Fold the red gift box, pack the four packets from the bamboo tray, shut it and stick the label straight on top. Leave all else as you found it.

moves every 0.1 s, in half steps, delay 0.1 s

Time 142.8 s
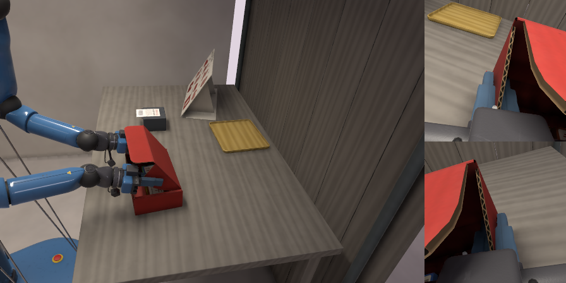C533 R471678457594521526525506403006e353645397 L451679512590522539541494409006e324644505

R493514496505500483500 L493512499505498483500
R494516497506502481500 L493514499506498481500
R496518496508502480500 L493516499506498479500
R496516499506500481500 L496514499505500480500
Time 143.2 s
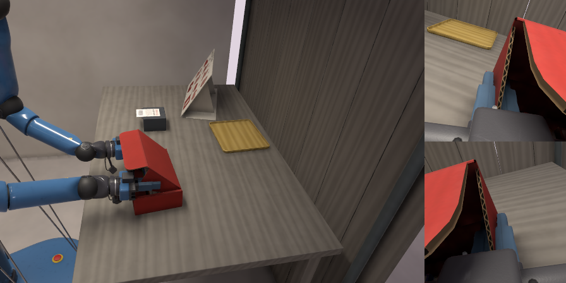C533 R469681456596506527526507404006e353645397 L450681511592506540540493409006e325644505

R497510500504500490500 L499508499
L500502500501500499500
hold
hold
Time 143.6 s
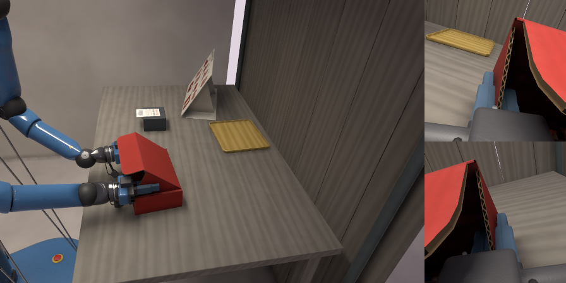C533 R468683456596498527527508404006e356645399 L449683511592498540539493408006e328644504

R500500500500500500500
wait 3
R500500500500500500517
hold
hold
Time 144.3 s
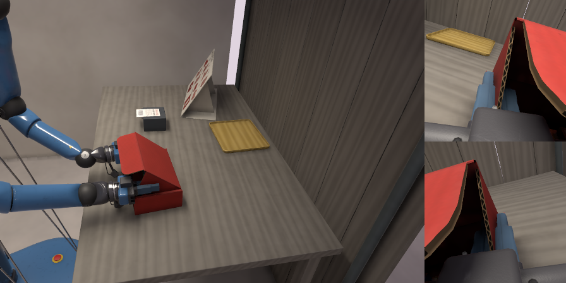C533 R468683456596498527527508404006e356645399 L449683511592498540539493408006e328644504

hold
hold
hold
R493498496
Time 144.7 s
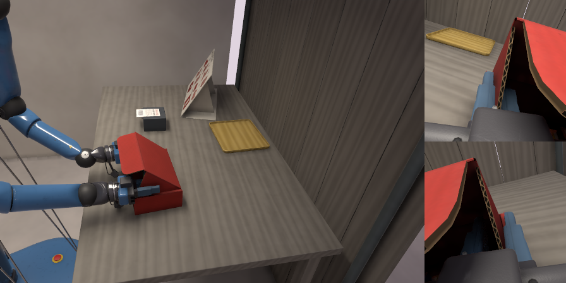C533 R468683456596498527527508404023e356645399 L449683511592499540539493408006e327644504

R450494483
R404492468
R387486463497500503500
R394480467493502507540
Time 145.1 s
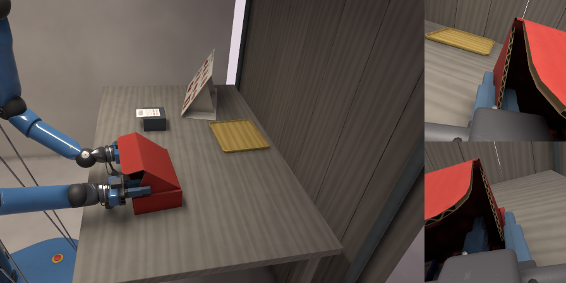C533 R458682453596499527527508404023e347645392 L449683511592499539539492408006e327644504

R419472484486500512540
R441464502479498516540
R457458514475494521540 L501500499499500499500
R464456521472492521540
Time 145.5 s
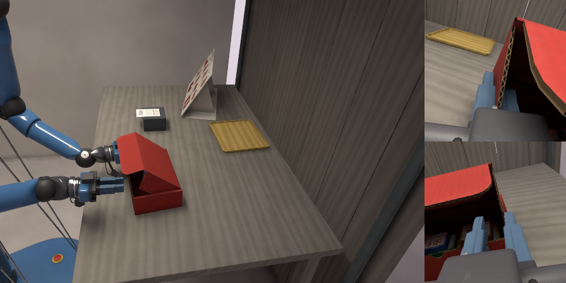C533 R439676449596510526527501404023e334642377 L449683511592499540539493408006e327644504

R473458529470488521534
R480466533467486524500
R486474542465482525500
R490484548460478528500
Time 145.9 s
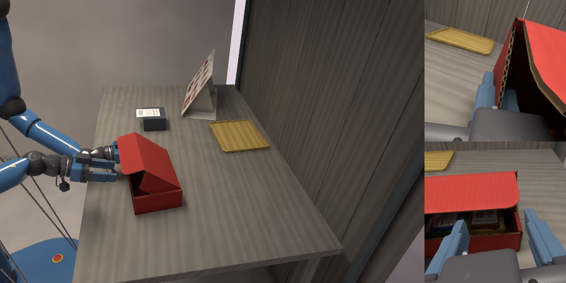C533 R433667454590532529535485408070e334641372 L449683511592499540540492408006e328644504

R493490554457472531500
R495494558454462531500
R499494562452454531500
R506492558452448531500
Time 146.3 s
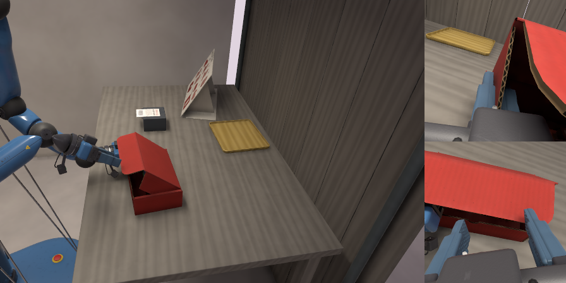C533 R431665466573560532558468425070e342644383 L449683511592499540539492408006e328644504

R512488549454444531500
R517482538457442528500
R521476528461440527500
R525476518465436525500
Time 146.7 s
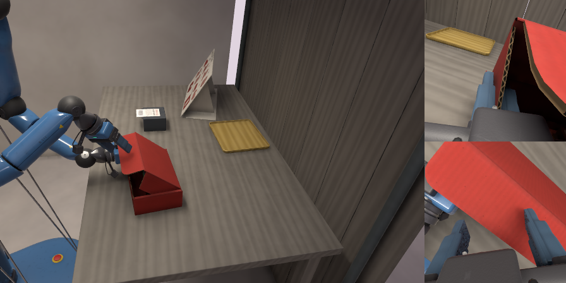C533 R433662477543585531589466468070e359644404 L449683511592499540539492408006e327644505

R524480509468434525500
R520496505475440521500
R516514507484450515500
R516538507492470509500
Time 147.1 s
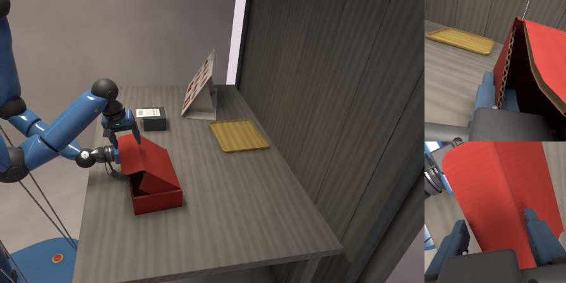C533 R438658480517596524597480514070e377638419 L449683511592499540539492408006e327644504

R517552505
R511540502
hold
hold
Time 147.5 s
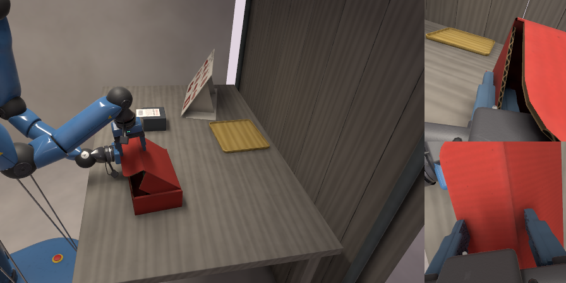C533 R442667481507598521593487533070e380636420 L449683511592498540539492408006e328644504

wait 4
L501498499
hold
R500502500
hold
L500498500500500500517
hold
hold
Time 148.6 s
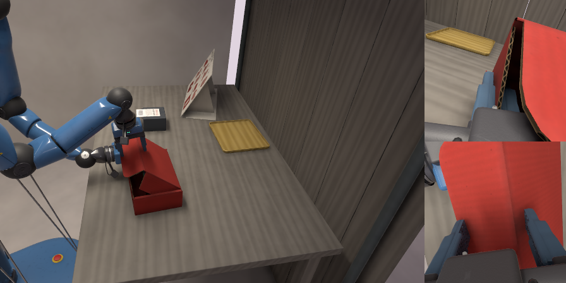C533 R442667481507597521593486533070e380636420 L449683511592499540539492408006e328644504

hold
hold
hold
hold
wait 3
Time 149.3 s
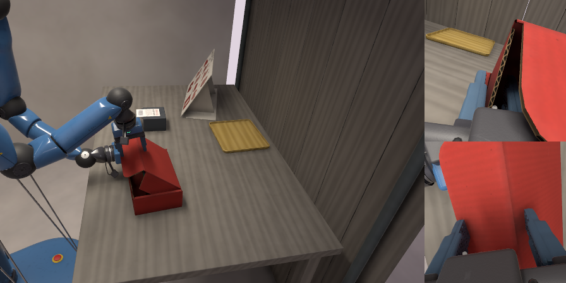C533 R442667481507597521593486533070e380636420 L449683511592498540539492408024e328644504

L494500497
L457496484
L413492470
R500500500 L396486479499494507500
L405478502498488517476
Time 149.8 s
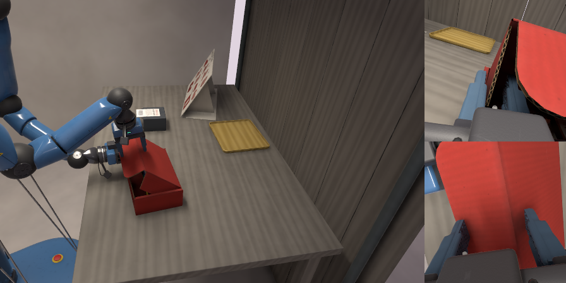C533 R442667481507598521594486533070e380636420 L443682509592499540539492408024e321643508

L447466536495484528500
L489454564493480540500
L518446563492484544500
L531444548494494541500
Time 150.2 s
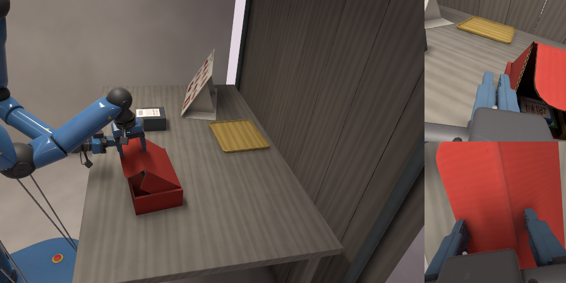C533 R442667481507598521593486533070e380636420 L427675514585519550551498414000e308639514

L545452531498506540500
L559464519501514540500
L574484506506524544500
L589502496507536548500
